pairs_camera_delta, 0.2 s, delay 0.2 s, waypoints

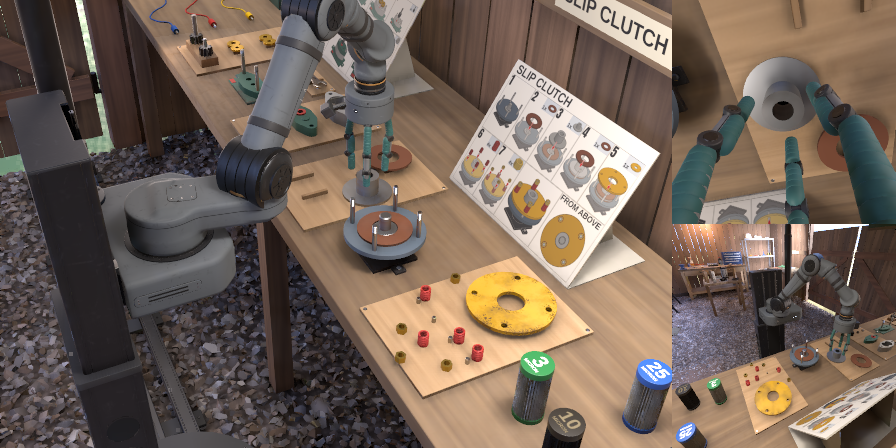R 69 -118 1756, 0 79 61, -82 -35 46, 68. Base. Camera 1027, -1 -80 -60

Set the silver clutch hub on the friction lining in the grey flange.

position x=+1 y=+20 z=+15 rotation rx=+0.0 ry=+0.2 rz=-0.1 | base forward=+0 left=+0 turn_left=+0.0
